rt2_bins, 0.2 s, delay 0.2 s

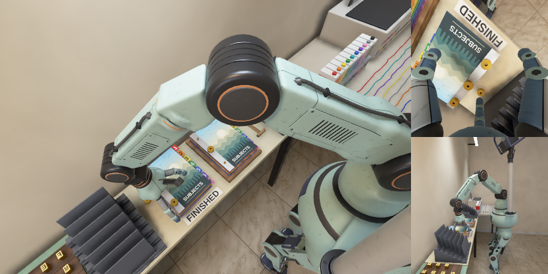R 378 357 84, -13 -23 -96, -18 96 -21, 142, tips 0 -82 146, 71 41 146, -71 41 147. Base. Camera 59 434 803, 45 -35 -82, -68 -73 -6

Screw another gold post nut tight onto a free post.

0 129 128 116 128 128 128 0 128 128 128 128 128 128 128 128 128 128 128 128
